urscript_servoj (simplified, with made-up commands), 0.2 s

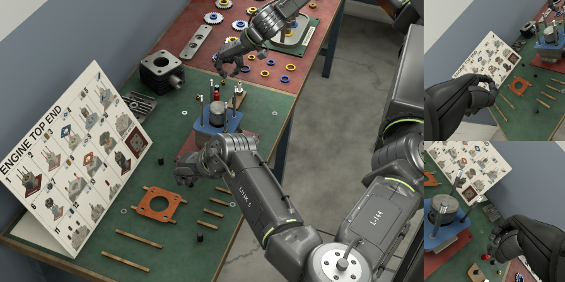R joints 108 48 -125 110 58 -45 66, 552 -180 983, 0 -1 -100, 97 23 0, 7, tips 14 33 101, 19 52 103, 5 52 103, -8 34 55, -18 33 49. L joints 124 80 -121 128 75 -58 36, 457 284 1072, -1 0 -100, -96 27 1, 0, tips 28 -65 79, 24 -92 102, 5 -34 54, -8 -32 49, -18 -32 46. Torso joints 760. Base. Camera 170 928 1954, 25 -64 -73, -93 -37 1
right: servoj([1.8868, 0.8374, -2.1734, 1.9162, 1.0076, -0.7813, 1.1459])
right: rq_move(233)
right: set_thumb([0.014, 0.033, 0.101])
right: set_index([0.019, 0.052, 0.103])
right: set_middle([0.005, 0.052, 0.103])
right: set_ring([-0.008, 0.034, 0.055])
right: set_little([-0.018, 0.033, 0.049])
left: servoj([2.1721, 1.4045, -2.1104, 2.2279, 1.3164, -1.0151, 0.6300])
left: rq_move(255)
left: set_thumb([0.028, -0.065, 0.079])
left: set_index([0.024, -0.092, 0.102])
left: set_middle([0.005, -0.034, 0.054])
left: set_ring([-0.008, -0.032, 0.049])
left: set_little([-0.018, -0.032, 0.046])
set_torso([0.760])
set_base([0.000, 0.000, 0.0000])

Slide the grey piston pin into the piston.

right: servoj([1.7494, 0.9290, -2.1858, 1.8033, 1.0374, -0.5549, 0.8357])
right: rq_move(175)
right: set_thumb([0.012, 0.020, 0.105])
right: set_index([0.020, 0.058, 0.105])
right: set_middle([0.005, 0.058, 0.105])
right: set_little([-0.017, 0.033, 0.051])
left: servoj([2.1695, 1.4047, -2.1125, 2.2289, 1.3117, -1.0128, 0.6322])
left: set_index([0.024, -0.093, 0.102])
left: set_ring([-0.008, -0.031, 0.049])
set_torso([0.762])
